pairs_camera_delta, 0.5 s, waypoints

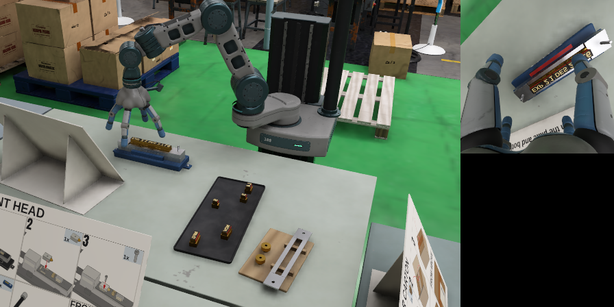R -321 -81 1618, -4 86 50, -21 48 -85, 160, tips 0 -94 158, 94 0 157, 0 93 158, -94 0 157. Base. Camera 1703, 4 -86 -50

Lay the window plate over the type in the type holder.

position x=+50 y=+18 z=-52 rotation rx=+0.0 ry=+0.4 rz=+0.3 grip=-26 thumb thumb_x=+0 thumb_y=+20 thumb_z=+0 index index_x=-20 index_y=+0 index_z=+0 middle middle_x=+0 middle_y=-18 middle_z=+0 ring ring_x=+21 ring_y=+0 ring_z=+0 | base forward=+0 left=+0 turn_left=+0.0
